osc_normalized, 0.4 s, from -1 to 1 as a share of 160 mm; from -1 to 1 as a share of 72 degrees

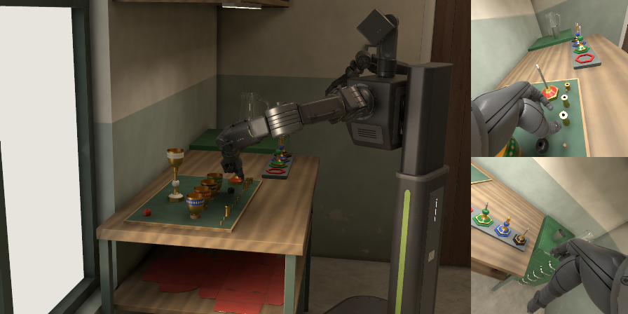R 441 -339 1030, 0 0 -100, 97 26 0, 81, tips 13 -10 103, 18 89 104, 3 90 105, -11 90 102, -24 88 86. L 419 340 825, -19 -32 -93, -86 51 0, 13, tips 13 -21 104, 13 -57 105, 5 -36 63, -8 -34 56, -18 -33 50. Base. Camera -925 1950 1394, 63 -74 -23, -76 -65 1

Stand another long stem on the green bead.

[0.000, 0.000, 0.000, 0.000, 0.000, 0.000, -1.00, 0.000, 0.000, 0.000, 0.000, 0.000, 0.000, 0.000, 0.000, 0.000, 0.000, 0.000, 0.000, 0.000, 0.000, 0.000, -0.041, -0.077, -0.177, 0.000, 0.000, 0.000, 0.77, 0.000, -0.022, -0.001, 0.001, 0.021, -0.003, 0.000, 0.000, 0.000, 0.000, 0.000, 0.000, 0.000, 0.000, 0.000, 0.000, 0.000, 0.000]
